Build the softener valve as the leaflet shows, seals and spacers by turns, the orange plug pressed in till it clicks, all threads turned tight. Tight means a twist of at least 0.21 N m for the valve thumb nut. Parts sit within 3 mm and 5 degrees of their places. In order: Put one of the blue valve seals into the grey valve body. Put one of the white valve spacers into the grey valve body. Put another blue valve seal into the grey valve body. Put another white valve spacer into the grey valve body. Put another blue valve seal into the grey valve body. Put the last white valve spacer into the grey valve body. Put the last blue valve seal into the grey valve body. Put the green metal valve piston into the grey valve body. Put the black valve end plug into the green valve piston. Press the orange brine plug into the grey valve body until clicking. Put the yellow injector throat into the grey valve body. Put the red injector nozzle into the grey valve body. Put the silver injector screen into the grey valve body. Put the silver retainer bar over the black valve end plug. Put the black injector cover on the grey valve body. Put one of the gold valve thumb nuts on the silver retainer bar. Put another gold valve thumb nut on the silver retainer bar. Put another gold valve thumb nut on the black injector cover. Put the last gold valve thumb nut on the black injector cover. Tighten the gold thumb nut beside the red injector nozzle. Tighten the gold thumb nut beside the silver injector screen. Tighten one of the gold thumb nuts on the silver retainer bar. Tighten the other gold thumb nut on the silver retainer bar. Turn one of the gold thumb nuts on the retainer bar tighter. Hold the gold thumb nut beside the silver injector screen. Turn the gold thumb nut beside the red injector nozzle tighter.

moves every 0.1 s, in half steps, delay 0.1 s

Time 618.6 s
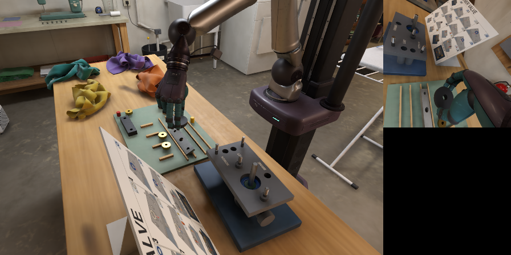C536 R496592381500600500479500402047t515516624i524578625m507578625r490542556l478542551e568506449

R580460408
R578460407
R580460408
R580458408
R580460408
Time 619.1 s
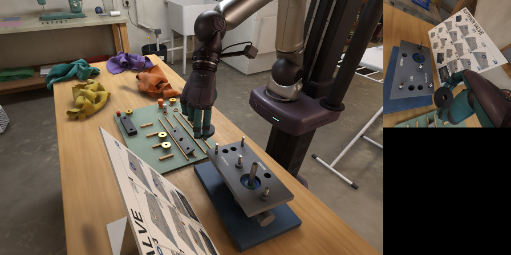C536 R514583360500600500479501402047t515516624i524578625m507578625r490542556l478542551e576504446

R580460408e522502471
R579460410
R576464413
R569474421497500501500
R554494438
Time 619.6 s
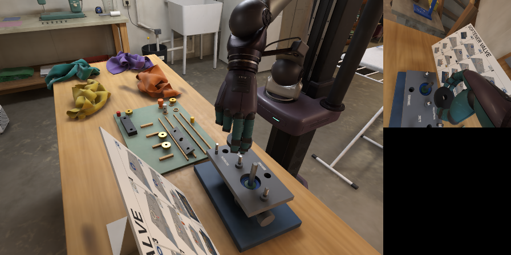C536 R531575339500600501479501402047t515516624i524578625m507578625r490542556l478542551e580504440

R536516460
R518524482
R507516495
hold
R503500504
